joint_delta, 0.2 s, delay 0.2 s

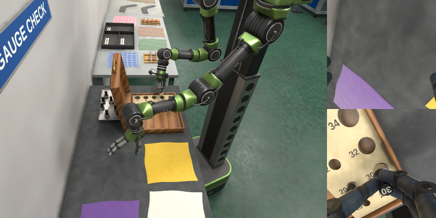R joints 5 -26 127 27 -81 129, 321 -203 106, -10 -6 -99, -68 -72 11, 3, tips 0 -10 144, 12 5 146, -12 15 146. L joints 0 37 56 0 -104 0, 726 221 135, 48 0 -88, -88 0 -48, 126, tips 0 75 145, 12 -74 147, -12 -74 147. Torso joints 781. Base. Camera 919 875 1015, -38 -65 -66, -89 45 7

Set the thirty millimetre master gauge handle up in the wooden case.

R487482484500537496497t500513494i500496498m500484493 L500501499500501500500 B500500500
